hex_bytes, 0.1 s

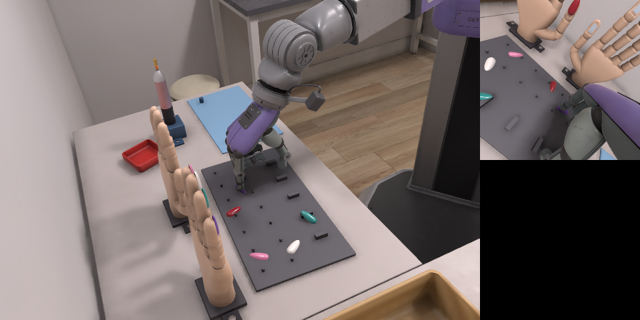R -15 485 578, 16 99 6, -91 17 -39, 44, tips 15 5 121, 15 92 122, 7 36 87, -8 31 78, -18 32 70. Base. Camera 1312, -7 61 79, 99 11 0

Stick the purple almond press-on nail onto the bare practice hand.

80080080080080080088E800800800800800800800800800800800800800800800800800800
